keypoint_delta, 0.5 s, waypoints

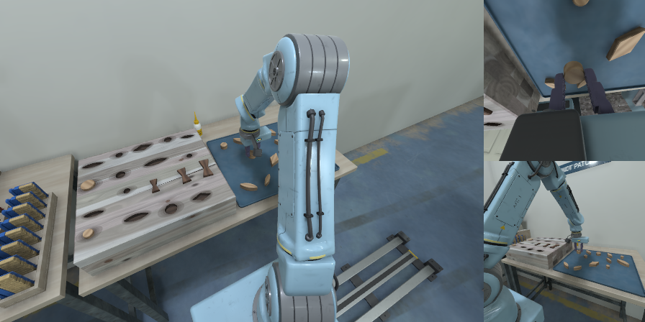R 26 532 576, 0 100 1, 89 -1 45, 28. Base. Camera 629, 0 71 71, 100 0 0

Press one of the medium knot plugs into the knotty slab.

R401440475524500511474501485
